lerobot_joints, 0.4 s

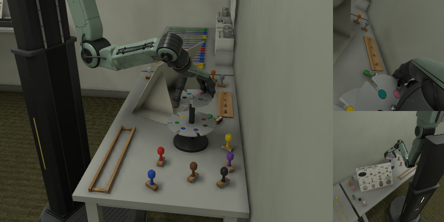R joints 3 7 102 37 -98 -66, 519 102 193, -1 2 -100, 30 95 1, 115, tips 19 -19 143, 27 133 144, 5 132 146, -16 128 145. Torso joints 825. Base. Camera 1007 -879 728, -46 75 -47, 86 52 0
{"j1.pos": 3.3, "j2.pos": 7.4, "j3.pos": 102.3, "j4.pos": 37.0, "j5.pos": -97.6, "j6.pos": -66.3, "grip.pos": 100, "thumb_x.pos": 19.0, "thumb_y.pos": -19.1, "thumb_z.pos": 143.2, "index_x.pos": 26.9, "index_y.pos": 133.3, "index_z.pos": 144.1, "middle_x.pos": 5.4, "middle_y.pos": 131.6, "middle_z.pos": 146.4, "ring_x.pos": -15.9, "ring_y.pos": 128.1, "ring_z.pos": 144.5, "t1.pos": 825.1, "forward.pos": 0.0, "left.pos": 0.0, "turn_left.pos": 0.0}

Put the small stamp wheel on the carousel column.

{"j1.pos": 3.1, "j2.pos": 7.3, "j3.pos": 102.3, "j4.pos": 36.9, "j5.pos": -97.6, "j6.pos": -66.1, "grip.pos": 100, "thumb_x.pos": 16.0, "thumb_y.pos": -12.0, "thumb_z.pos": 144.6, "index_x.pos": 26.3, "index_y.pos": 126.3, "index_z.pos": 146.5, "middle_x.pos": 5.2, "middle_y.pos": 125.6, "middle_z.pos": 147.6, "ring_x.pos": -14.7, "ring_y.pos": 122.5, "ring_z.pos": 145.9, "t1.pos": 824.7, "forward.pos": 0.1, "left.pos": 0.0, "turn_left.pos": 0.0}
